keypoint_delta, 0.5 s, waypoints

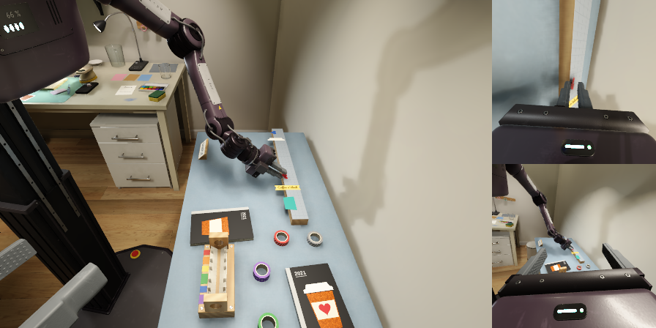R -169 214 110, 42 7 91, 87 -31 -38, 110. L 143 581 660, 82 58 4, 58 -82 2, 14. Base. Camera 628, 2 63 77, 100 -3 0

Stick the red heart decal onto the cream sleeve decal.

R500500500 L501496501493511498509489499 B500500500
